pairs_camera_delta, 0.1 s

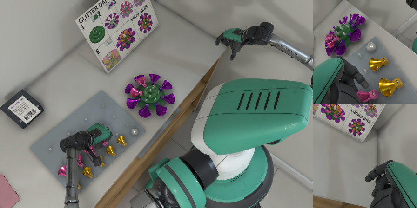R 291 -230 1150, -7 44 89, -59 -74 33, 52, tips 15 1 125, 15 92 126, 6 43 74, -10 40 66, -22 39 59. L -216 160 1114, -8 44 90, -68 63 -37, 12, tips 15 -28 125, 15 -66 125, 7 -43 74, -10 -40 66, -22 -39 60. Camera 1938, 8 -44 -89

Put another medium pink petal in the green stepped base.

R: position x=+0 y=+0 z=+0 thumb thumb_x=+1 thumb_y=+0 thumb_z=-1 index index_x=+0 index_y=+0 index_z=+0 middle middle_x=+0 middle_y=+0 middle_z=+0 ring ring_x=+0 ring_y=+0 ring_z=+1 little little_x=+0 little_y=+0 little_z=+0 | L: position x=+0 y=+1 z=+4 grip=-1 thumb thumb_x=+0 thumb_y=+0 thumb_z=+0 index index_x=+0 index_y=+0 index_z=+0 middle middle_x=+0 middle_y=+0 middle_z=+0 ring ring_x=+0 ring_y=+0 ring_z=+1 little little_x=+0 little_y=+0 little_z=+0
